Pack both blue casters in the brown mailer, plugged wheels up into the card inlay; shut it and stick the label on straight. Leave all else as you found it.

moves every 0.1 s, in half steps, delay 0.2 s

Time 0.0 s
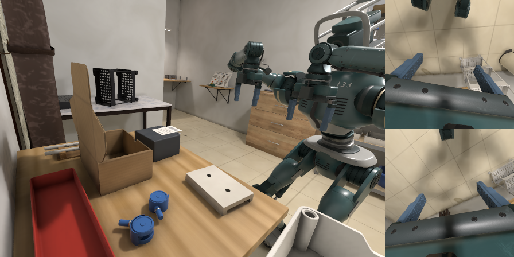C518 R561535454501600500542500409110e562491528 L597540399500600501541501409110e637495335

hold
B502499501
B506496503
B513491505
B520486508
B526482511
B532478514
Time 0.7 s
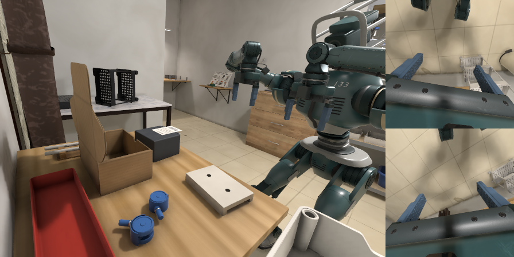C518 R557535454501600500543500410110e558491528 L593539399499600501542501409110e635495335

B537474516
B542471518
B546469520
B550467522
B553465523
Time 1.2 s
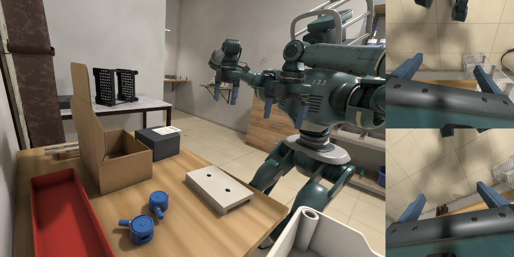C518 R535535451501600500548500412110e534491526 L574540399499600501547501412110e620495337

B555463524
B555462524
B556462524
B556463524
B554464523
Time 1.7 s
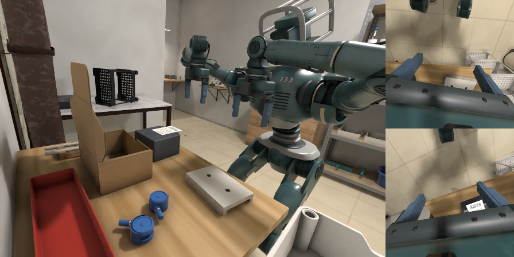C518 R502535445501600500555500417110e495491519 L545540396499600501554501416110e597495339

B552465522
B549467521
B546469520
B541472518
B536475516
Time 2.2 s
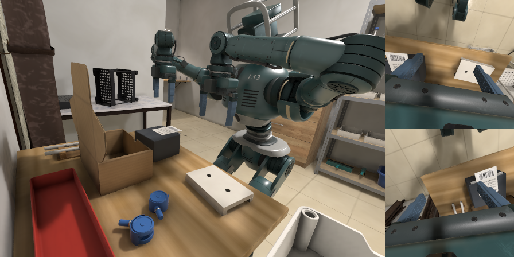C518 R470535436501600501562500422110e457491509 L517540391500600500561501421110e573495338

B531479513
B525483511
B519487508
B512491506
hold
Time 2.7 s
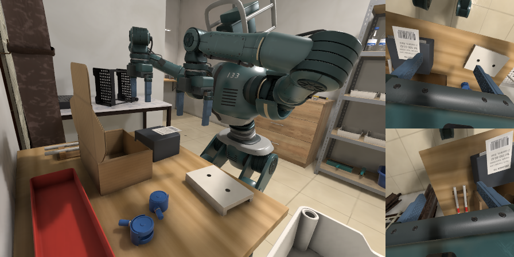C518 R451535429501600501566500425110e432491501 L501540387500600500565501424110e558495337

hold
hold
hold
hold
L499498494500496500500
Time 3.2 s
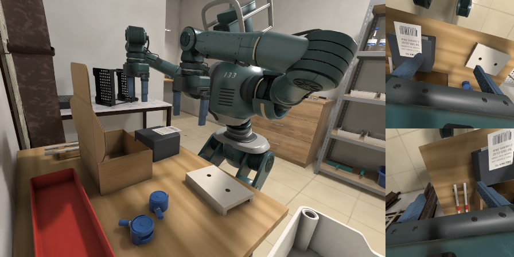C518 R449535429501600501566500425110e428491500 L499540386499600500565501424110e556495336

L497494488498490499495
L493488475496482499500
L489484465494474498492
L485484449492464497500
L482488437491454496490
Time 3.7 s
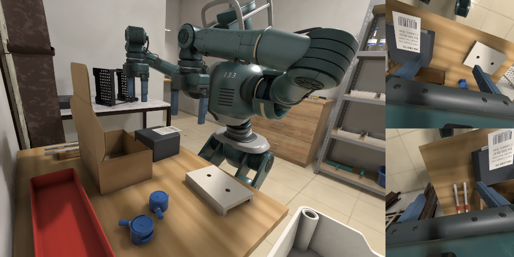C518 R449535429501600501566500425110e428491500 L498538383500600498572499431101e556495337

L477500424487444498500
L473516411484436498489
L471530404481430499500e497500500
L470538402479428502489
L473546408478430503500
